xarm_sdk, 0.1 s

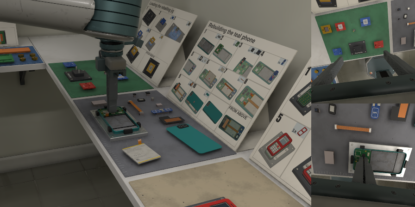R 546 -127 855, 0 0 -100, -2 -100 0, 2. L 555 247 1073, 0 0 -100, 0 -100 0, 128. Base. Camera 229 -1166 1314, 38 85 -38, 92 -39 4
right.set_servo_cartesian([545.6, -127.0, 854.9, 179.8, 0.0, -1.2])
right.set_gripper_position(14)
left.set_servo_cartesian([554.7, 247.2, 1073.0, 180.0, 0.1, 0.0])
left.set_gripper_position(850)
base.move(0.0, 0.0, 0.0)

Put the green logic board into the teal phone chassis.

right.set_servo_cartesian([545.5, -126.5, 849.0, 179.9, 0.0, -1.2])
right.set_gripper_position(22)
left.set_servo_cartesian([554.7, 247.2, 1072.9, 180.0, 0.1, 0.0])
